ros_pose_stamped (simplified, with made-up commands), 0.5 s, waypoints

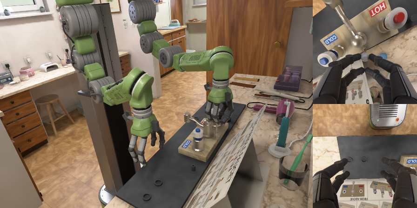R 437 -313 141, 0 1 -100, 1 100 1, 80, tips 18 -48 147, 18 48 147, -18 48 147, -18 -48 147. L 578 -11 140, 0 0 -100, 51 86 0, 16, tips 19 16 146, 18 -16 146, -18 -7 143, -18 8 143. Base. Camera 816 -739 593, -54 72 -43, 82 56 -10
right_pose: {position: {x: 0.4372, y: -0.3130, z: 0.1406}, orientation: {x: 0.004, y: 1.000, z: 0.003, w: 0.000}}
right_gripper: {position: 0.0803}
right_thumb: {thumb_x: 0.0183, thumb_y: -0.0483, thumb_z: 0.1469}
right_index: {index_x: 0.0184, index_y: 0.0481, index_z: 0.1466}
right_middle: {middle_x: -0.0184, middle_y: 0.0478, middle_z: 0.1466}
right_ring: {ring_x: -0.0184, ring_y: -0.0477, ring_z: 0.1469}
left_pose: {position: {x: 0.5775, y: -0.0108, z: 0.1403}, orientation: {x: 0.265, y: 0.964, z: 0.000, w: 0.001}}
left_gripper: {position: 0.0159}
left_thumb: {thumb_x: 0.0187, thumb_y: 0.0158, thumb_z: 0.1460}
left_index: {index_x: 0.0184, index_y: -0.0161, index_z: 0.1463}
left_middle: {middle_x: -0.0184, middle_y: -0.0075, middle_z: 0.1434}
left_ring: {ring_x: -0.0184, ring_y: 0.0078, ring_z: 0.1433}
base: {forward: 0.0000, left: 0.0000, turn_left: 0.000}

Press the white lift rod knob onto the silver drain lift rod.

right_pose: {position: {x: 0.4369, y: -0.3130, z: 0.1408}, orientation: {x: 0.004, y: 1.000, z: 0.003, w: 0.000}}
right_gripper: {position: 0.0807}
right_thumb: {thumb_x: 0.0183, thumb_y: -0.0485, thumb_z: 0.1469}
right_index: {index_x: 0.0184, index_y: 0.0484, index_z: 0.1466}
right_middle: {middle_x: -0.0184, middle_y: 0.0482, middle_z: 0.1466}
right_ring: {ring_x: -0.0184, ring_y: -0.0481, ring_z: 0.1469}
left_pose: {position: {x: 0.5795, y: -0.0115, z: 0.1602}, orientation: {x: 0.265, y: 0.964, z: 0.000, w: 0.002}}
left_gripper: {position: 0.0210}
left_thumb: {thumb_x: 0.0187, thumb_y: 0.0188, thumb_z: 0.1461}
left_index: {index_x: 0.0184, index_y: -0.0190, index_z: 0.1463}
left_middle: {middle_x: -0.0184, middle_y: -0.0168, middle_z: 0.1454}
left_ring: {ring_x: -0.0184, ring_y: 0.0171, ring_z: 0.1453}
base: {forward: 0.0001, left: -0.0001, turn_left: 0.000}
